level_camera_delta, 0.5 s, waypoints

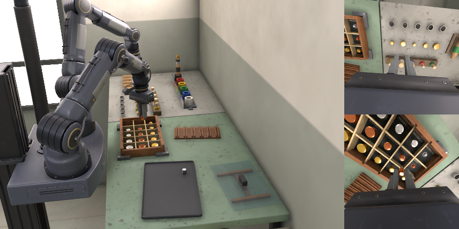R -156 747 1582, 0 100 0, -79 0 61, 15. L -210 655 1820, 0 100 0, -13 0 99, 14. Base. Camera 840, -1 43 90, 100 3 0

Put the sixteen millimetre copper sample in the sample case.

R477517537500500500485 L500500499500500500500 B500500500
